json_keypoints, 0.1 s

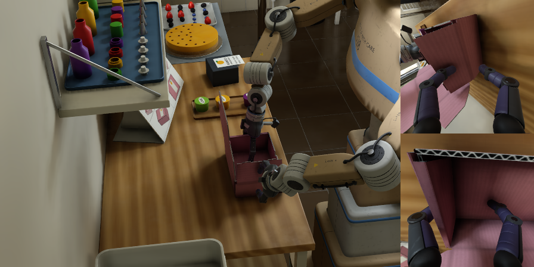R 437 -82 19, 19 1 -98, -3 100 0, 80, tips 0 -48 146, 0 48 147. L 433 155 95, 17 -75 -64, 19 66 -73, 44, tips 0 31 146, 0 -30 146. Base. Camera 659 1455 1237, -4 -81 -59, -99 9 -6
{"right": {"points": [414.0, -83.4, 136.7, 438.1, -132.3, 18.7, 435.0, -32.4, 19.0], "thumb": [0.0, -48.4, 145.9], "index": [0.0, 48.2, 146.6]}, "left": {"points": [412.0, 245.5, 171.6, 438.6, 176.6, 71.8, 426.5, 134.1, 118.5], "thumb": [0.0, 31.0, 146.0], "index": [0.0, -29.9, 146.3]}, "base": [0.0, 0.0, 0.000]}

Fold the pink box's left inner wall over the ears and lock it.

{"right": {"points": [412.9, -79.2, 127.4, 437.4, -140.1, 11.4, 434.5, -24.3, 7.9], "thumb": [0.0, -49.0, 146.5], "index": [0.0, 64.3, 147.1]}, "left": {"points": [405.6, 209.1, 176.8, 440.0, 150.0, 72.9, 426.2, 102.8, 115.6], "thumb": [0.0, 30.7, 145.6], "index": [0.0, -30.7, 146.5]}, "base": [0.0, 0.1, 0.000]}
